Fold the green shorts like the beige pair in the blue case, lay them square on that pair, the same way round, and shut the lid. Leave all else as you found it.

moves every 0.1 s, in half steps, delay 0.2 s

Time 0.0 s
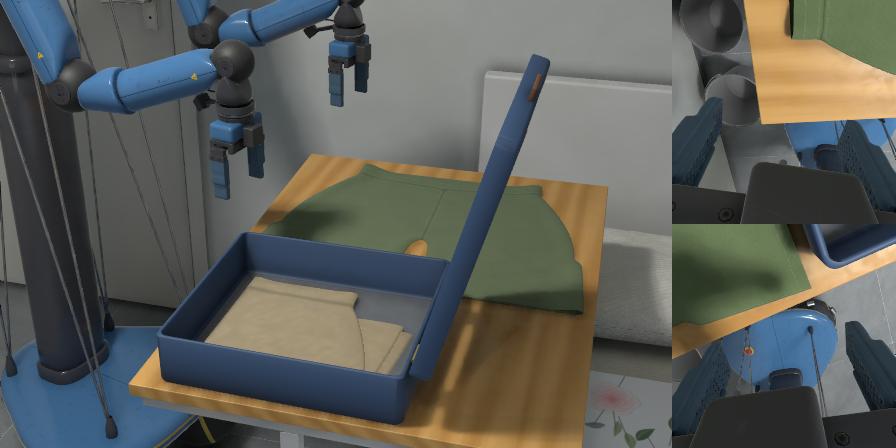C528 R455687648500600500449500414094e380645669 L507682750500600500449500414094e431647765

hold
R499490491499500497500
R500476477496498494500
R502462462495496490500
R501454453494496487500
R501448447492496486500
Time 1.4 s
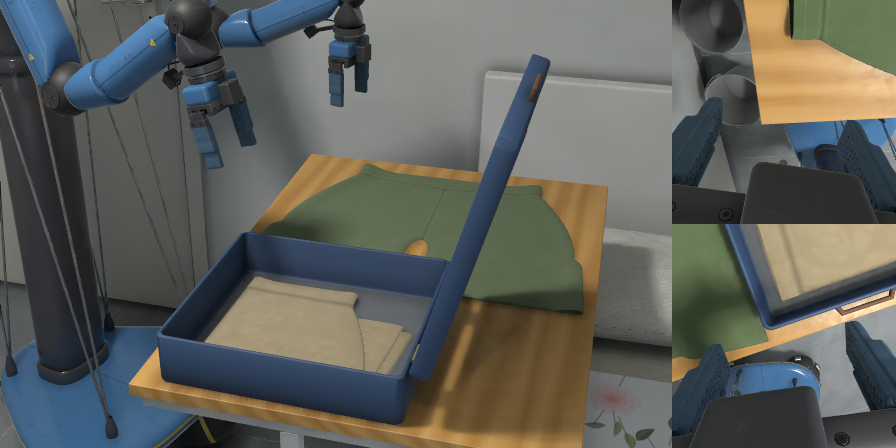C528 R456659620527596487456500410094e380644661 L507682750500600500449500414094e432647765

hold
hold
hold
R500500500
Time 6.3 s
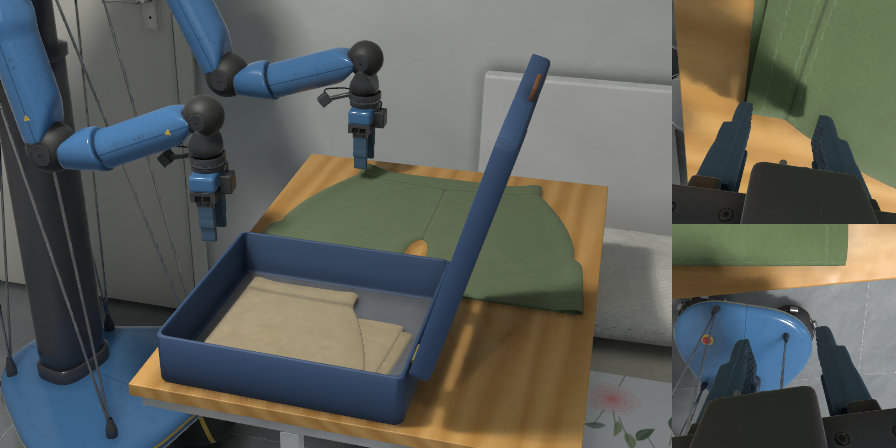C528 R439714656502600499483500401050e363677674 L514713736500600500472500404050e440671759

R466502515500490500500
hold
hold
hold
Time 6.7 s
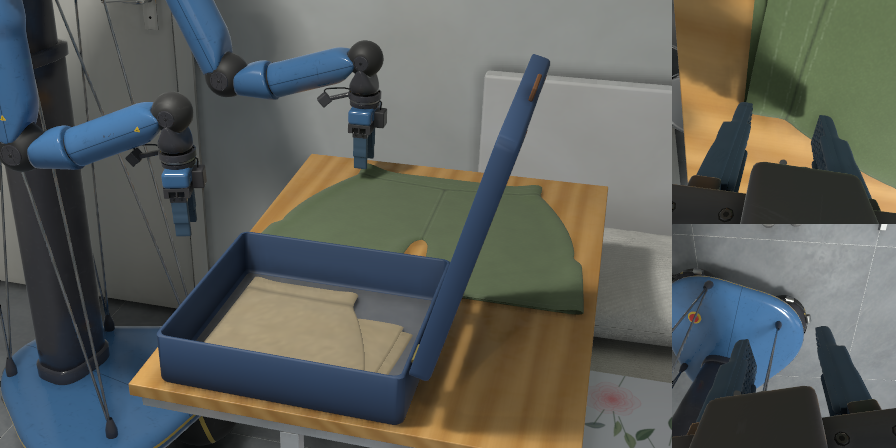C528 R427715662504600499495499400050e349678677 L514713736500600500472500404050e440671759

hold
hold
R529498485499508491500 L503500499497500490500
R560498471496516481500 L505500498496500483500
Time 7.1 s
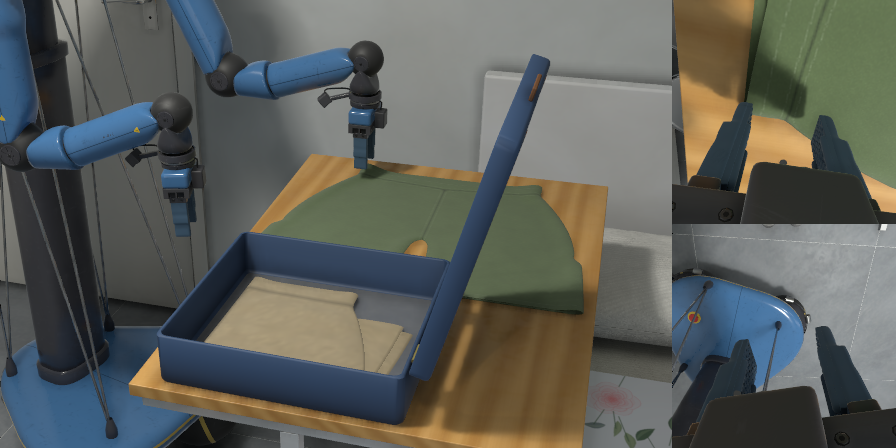C528 R427715662504600499495499400050e349678677 L515714736499600500472500404050e440671759

R574500464496522477500 L505504498494500481500
R577498461497522475500 L505506498493500478500
R574498464497520475500 L505506498493500478500
R568498468495520474500 L505506498495500479500
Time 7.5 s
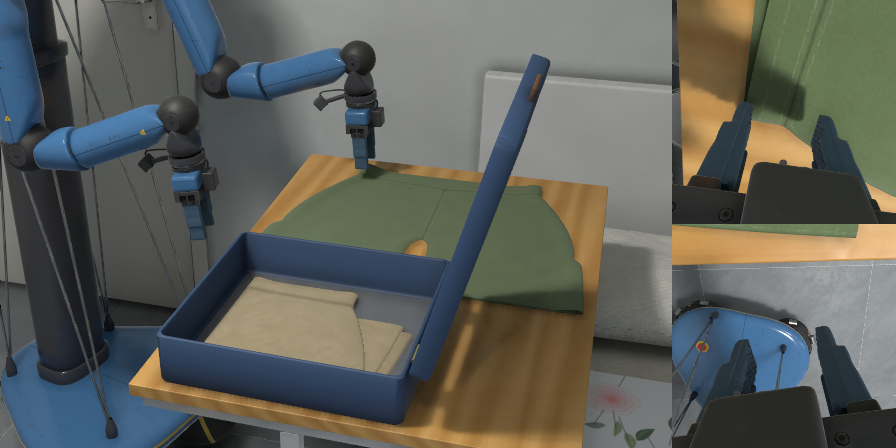C528 R438715657515599496485499401050e354678676 L515714735510599497472500404050e435672760

R555498474493516478500 L503508499494500481500
R543498478494512483500 L501512498494500483500
R532506484495510485500 L502512501495500485500
R523516490496508488500 L500512500496500488500
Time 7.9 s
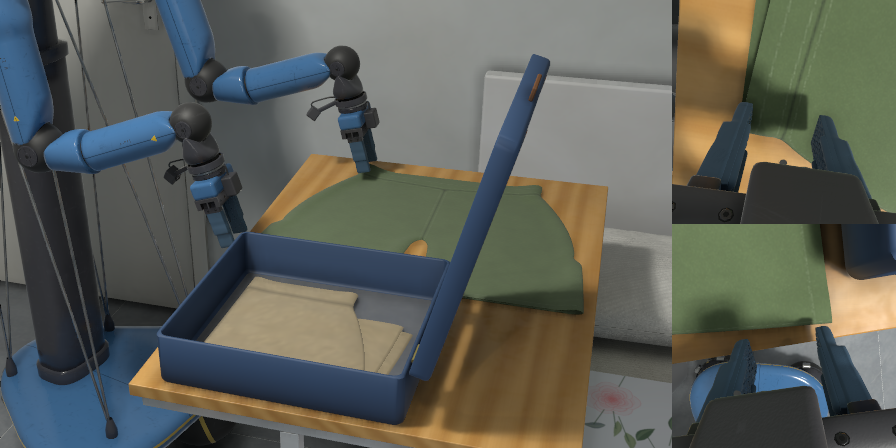C528 R453715650530595490471499404050e359678675 L516715735525597493472500404050e427675763

R515522495497504490500 L500512500497500490500
R508522497498502493500 L498512499498500493500
R503514499 L499508502
L499502502
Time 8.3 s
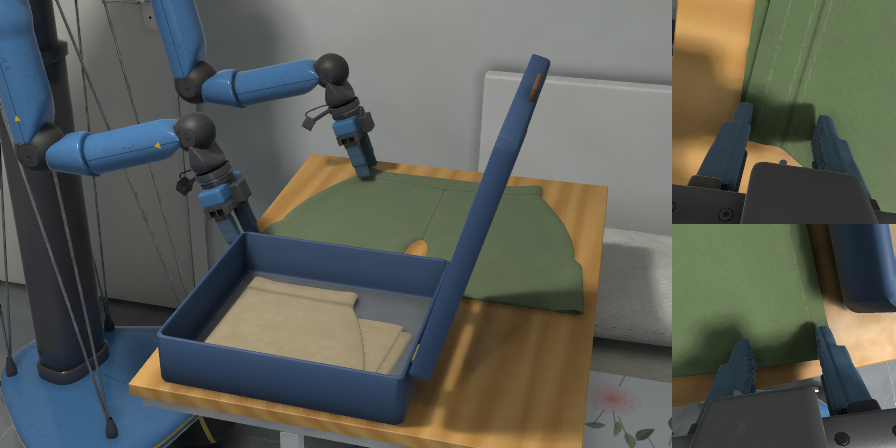C528 R458718647538591485465500406050e359678675 L517718735534593490472500404050e421676765

R500500500
hold
hold
R500504500 L500504500
R500508500 L500508500
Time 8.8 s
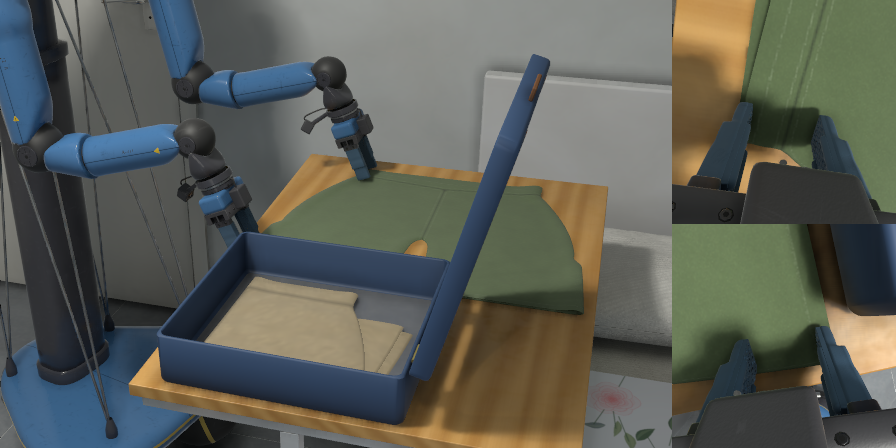C528 R459719647540591485465500406050e359678675 L517719735536593489472500404050e420677765

R500506500 L500506500
hold
hold
R500506500 L500508500
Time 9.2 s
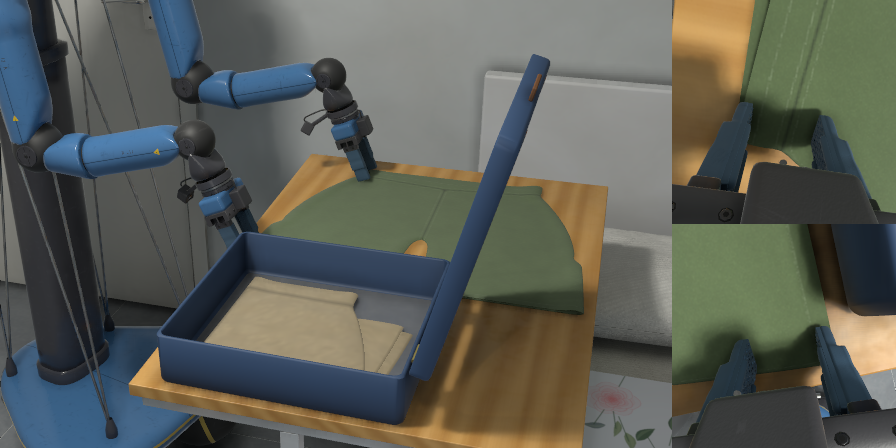C528 R459720647540590485465500406050e359678675 L517720735536593489472500404049e420677765

R500510500 L500510500
hold
hold
R501508503501500503493 L499508497499500502493
R500506504501500503490 L498506495499500502490
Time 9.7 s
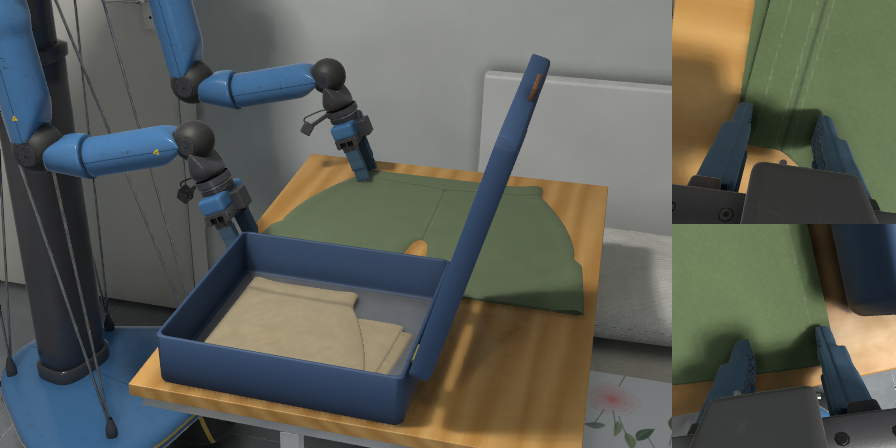C528 R459720647540590485465500406050e359678675 L517720735536593490472500404049e420677765

R502506505500500500490 L498506493500500500490
R502506507500500500490 L498506493500500500490
R502506507 L497506492499500502490
R503506508 L498506493499500502490
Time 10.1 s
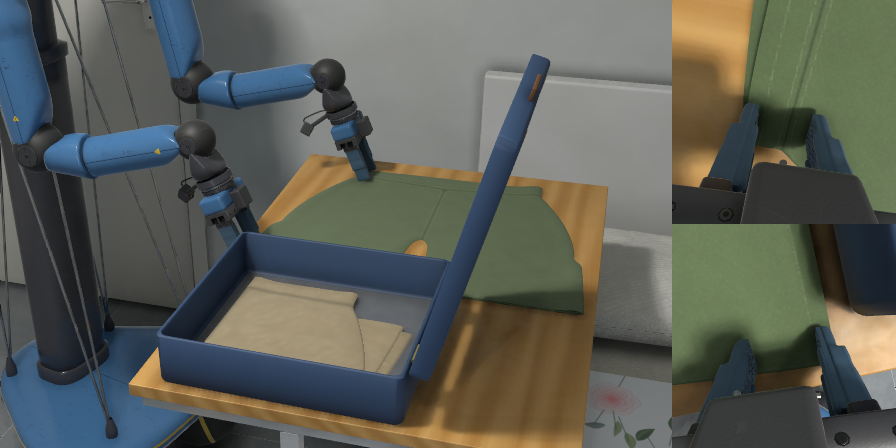C528 R459720647540590484465500406050e359678675 L517720734537592490472501404040e420677765

R503506508 L498506493499500502490
R502506507501500503490 L498506493499500502490
R502506507502500501490 L497506492
R502506507500500500490 L497506492499500502490
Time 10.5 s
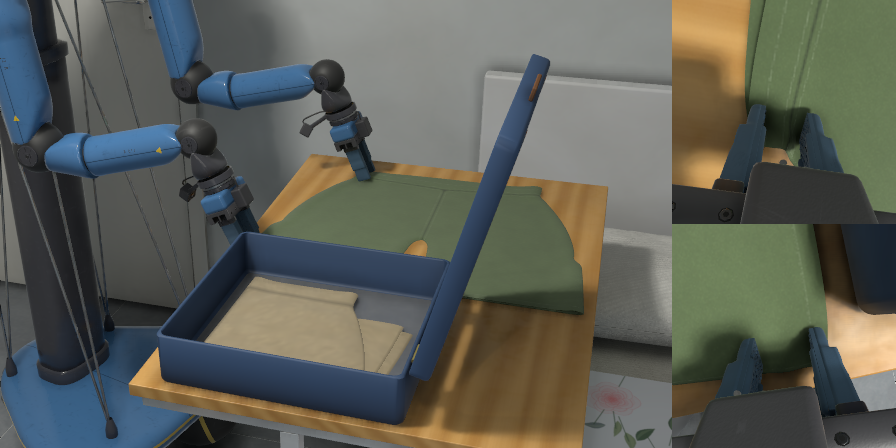C528 R459720649540590484464500407040e359678675 L516720733536593490472501404030e420677765

R502506507500500500490 L496506494499500502490
R502506505502500501490 L498506493499500502490
R502506507501498503490 L498506493500500500490
R502506507499498502494 L497506492
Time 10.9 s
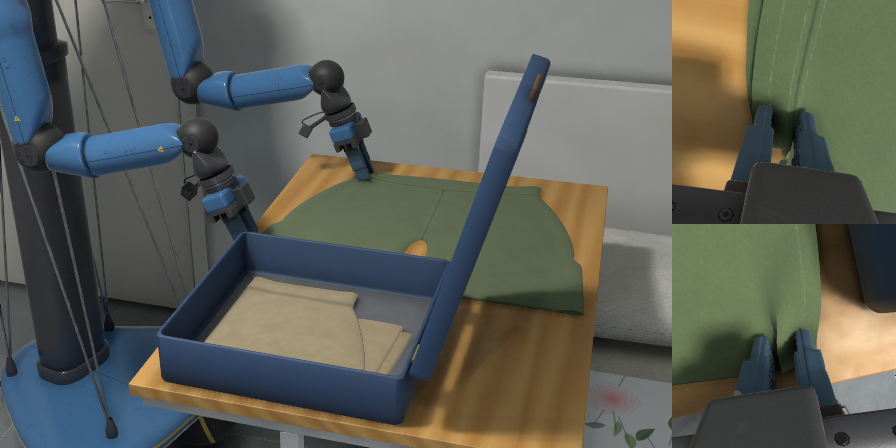C528 R460720650540590484464500407020e359678675 L516720732536593490472501404020e420677764

R502506507500500500495 L497506492
R502506507 L498508495499502502494
L499508497499502502494
L499506497499500502495
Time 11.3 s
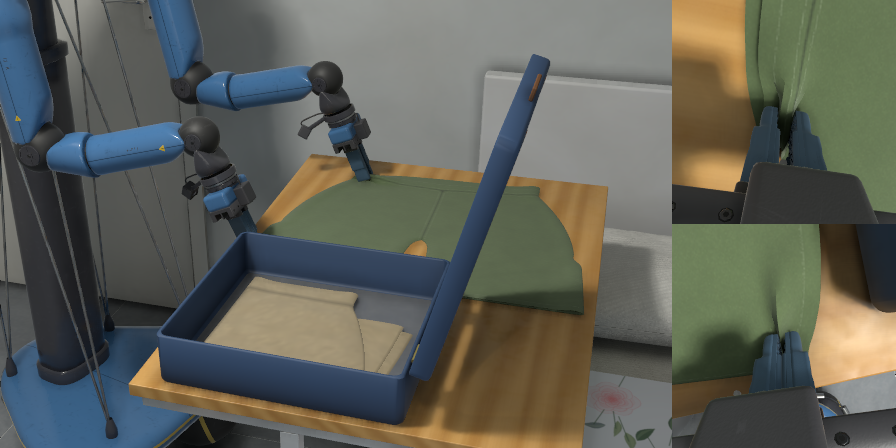C528 R460720651540590484465499406004e359678675 L515720730537592490472501404012e420677764

L499506497499500502495
L498508499499500502495
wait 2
R501494503 L500498500
R501482503500500500500 L500490500
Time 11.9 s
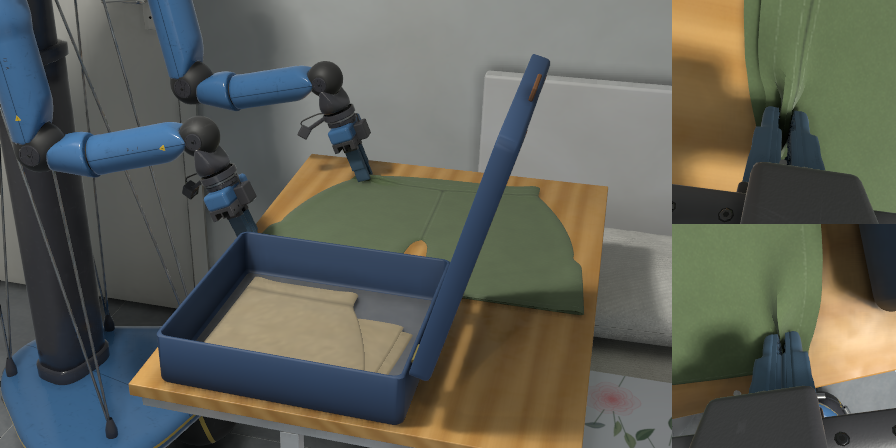C528 R461720652540590484465499406004e359678675 L515720730537592490472500404010e420677764

R504468500499500497500 L501480498500500500500
R503458499500500496500 L501474498
R504450500500498496500 L503470499499500497500
R507448498498498495500 L504468500
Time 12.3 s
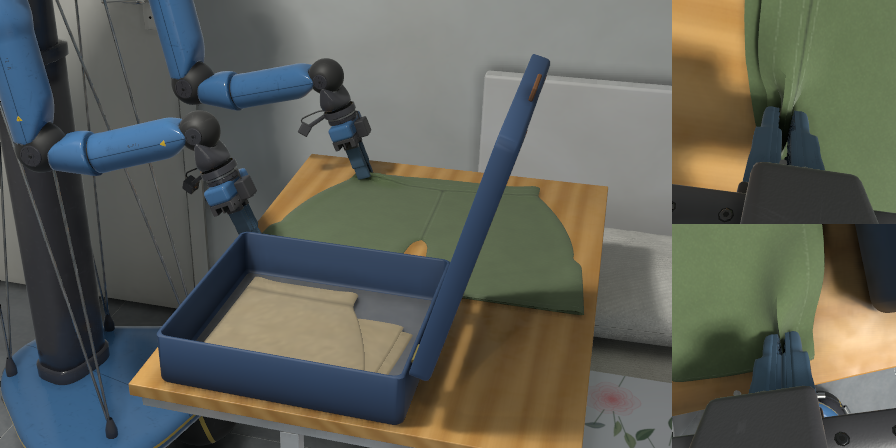C528 R461716652540590484465499406004e360678675 L515718730536593490472500404010e420677764

R512444496498500495500 L507466498
R515440495498500495500 L510464497
R519438494498500495500 L510464497499500497500
R521438495498500495500 L511466498
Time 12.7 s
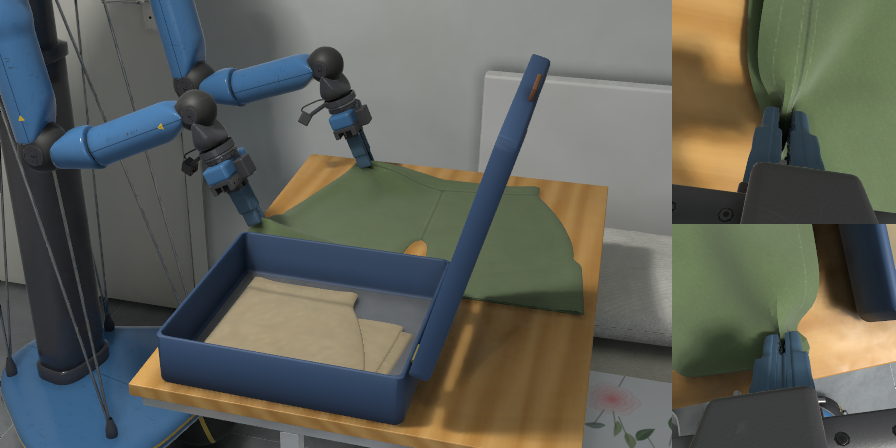C528 R463705651544588483465500406004e362677675 L516711729537592489472500404010e422676763

R524440494498500495500 L514464497
R526442493498500493500 L515464495501500498500
R530444490498498493500 L517466496
R532446489498498495500 L519468494
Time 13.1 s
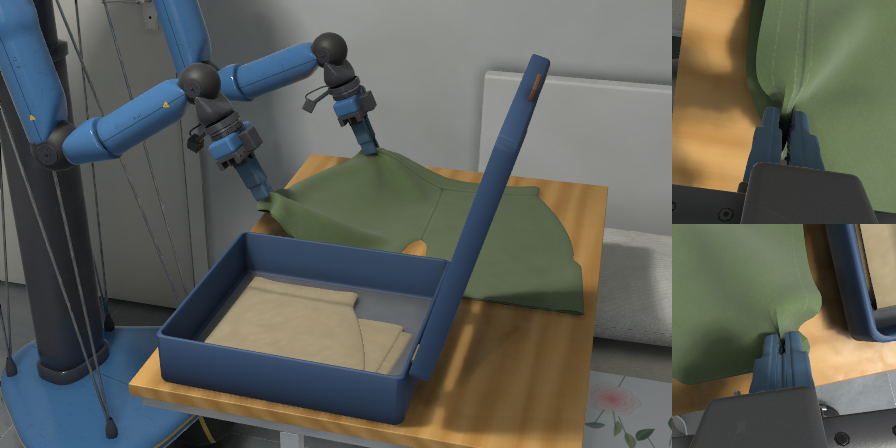C528 R467691650548586482465500406004e369676674 L519703729538592489472500404010e426675762

R534448489498500495500 L519470494499500497500
R531456492498500495500 L517474496
R517474496 L510486497
hold
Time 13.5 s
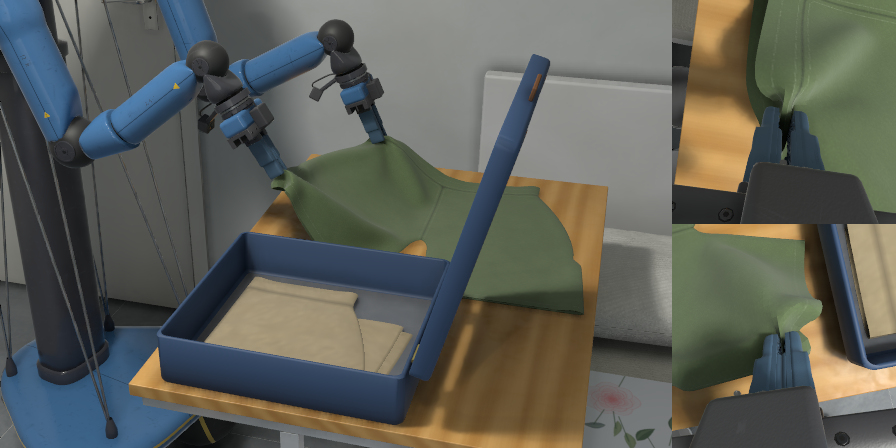C528 R474679648552584481466500406004e378673672 L523696727540591489472500404010e431674760

hold
L499498502
hold
hold
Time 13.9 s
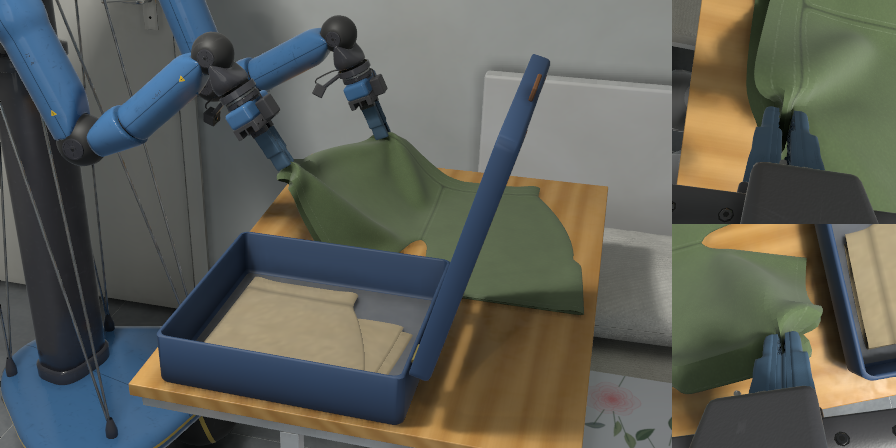C528 R477676647553583481466500406004e381673671 L524694727540591488472500404010e432673760

hold
hold
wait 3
R512488496499500497500 L505496498
R526476493498500495500 L515492495
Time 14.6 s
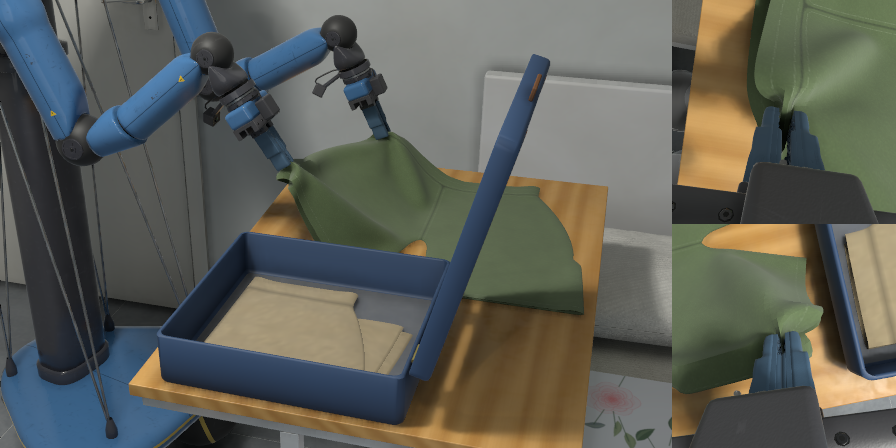C528 R477676647553583481466500406004e381673671 L524694727540591488472500404010e433673760

R537466488498500495500 L522486493499500497500
R544460487498500495500 L526478493
R548458486498500495500 L528476494
R551458485498498493500 L529476492501500498500
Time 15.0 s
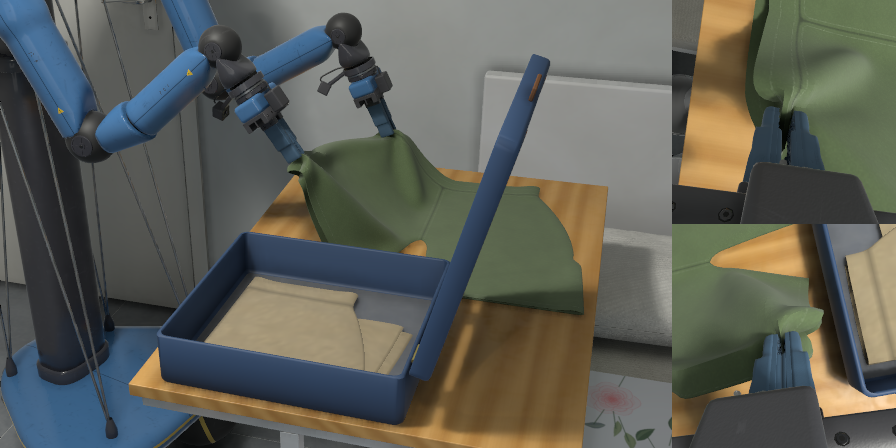C528 R483671645555581480466500406004e385671670 L528692726541590488472500404010e435672759

R555458485498498493500 L531476491
R560460482497500492500 L534476489499500497500
R565464480497500492500 L538478489
R567468481497500492500 L538482489499500497500
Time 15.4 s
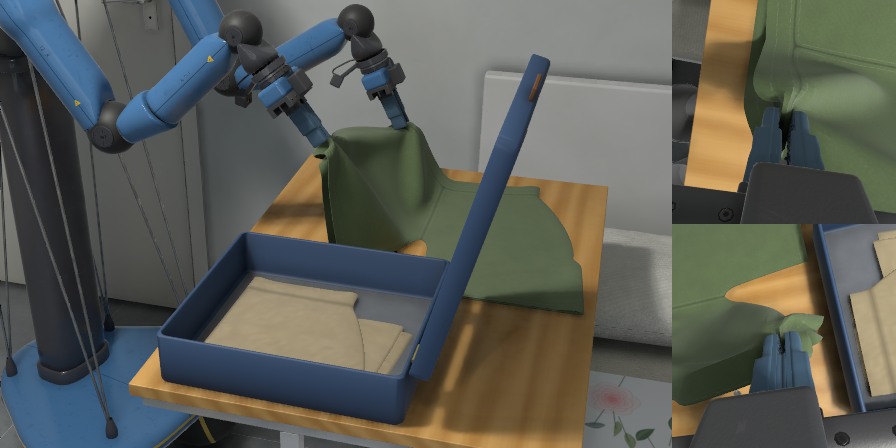C528 R495662642559578479467500406004e396665668 L535687724542590488472500404010e442669756

R568472479497500492500 L538484489500500496500
R570476479498498493500 L541486488
R570480479499498491500 L541486488
R571484478497500490500 L541490488499500497500
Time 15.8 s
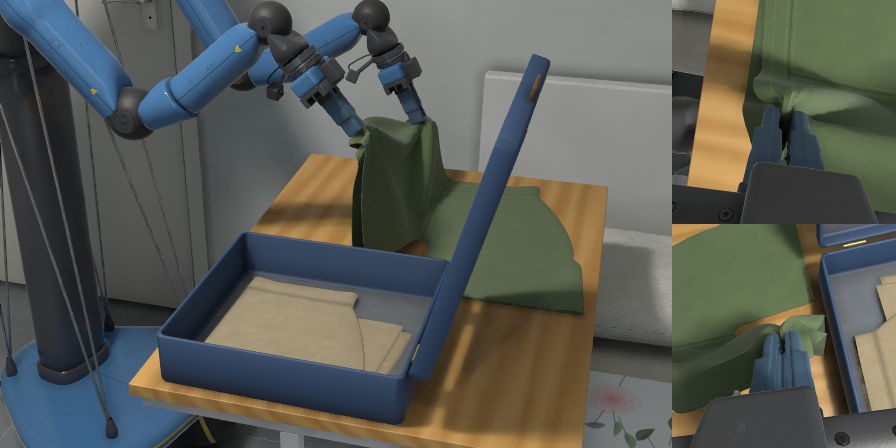C528 R510655637563574478467499405004e407657665 L544683721544589488472500404010e449665754

R568488479497500492500 L538492489
R563492481498500493500 L536494490499502497500
R553496484 L531496491
R541498488499500497500 L522498493
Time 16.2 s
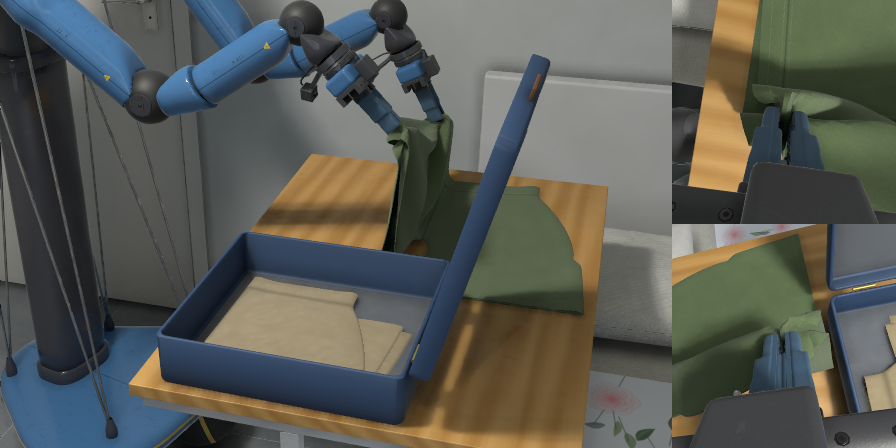C528 R526653633567571477468500405004e416648662 L553682719544589487472500404010e456660751

R522498493 L512498496
hold
hold
hold
